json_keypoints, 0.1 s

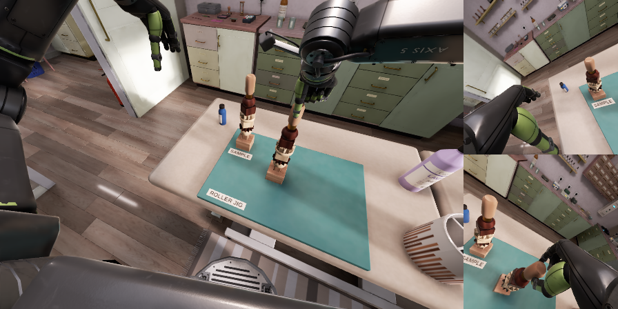R 509 -109 352, 0 0 -100, 91 -41 0, 15, tips 15 25 124, 16 68 125, 6 43 70, -10 40 62, -21 39 56. L 533 247 456, 0 0 -100, -100 0 0, 96, tips 15 12 123, 21 -106 124, 4 -106 125, -13 -107 122, -28 -104 102. Camera 99 13 630, 62 10 -77, 16 -99 0
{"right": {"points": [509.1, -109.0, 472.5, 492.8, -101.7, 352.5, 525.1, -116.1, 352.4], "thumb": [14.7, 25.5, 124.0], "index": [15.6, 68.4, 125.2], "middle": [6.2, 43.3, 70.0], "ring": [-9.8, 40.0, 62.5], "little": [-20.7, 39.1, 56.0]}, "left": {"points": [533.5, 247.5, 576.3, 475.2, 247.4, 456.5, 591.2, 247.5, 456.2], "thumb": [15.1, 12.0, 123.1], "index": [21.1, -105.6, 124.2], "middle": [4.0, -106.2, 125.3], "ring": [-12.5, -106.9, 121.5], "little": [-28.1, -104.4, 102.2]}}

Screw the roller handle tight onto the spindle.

{"right": {"points": [510.1, -107.6, 471.1, 503.5, -100.5, 351.0, 516.1, -116.6, 351.1], "thumb": [16.4, 38.7, 121.2], "index": [17.0, 55.8, 122.3], "middle": [6.2, 43.2, 67.0], "ring": [-9.8, 40.0, 59.5], "little": [-20.7, 39.1, 54.0]}, "left": {"points": [533.2, 248.0, 576.6, 475.0, 247.8, 456.7, 591.0, 247.9, 456.5]}}
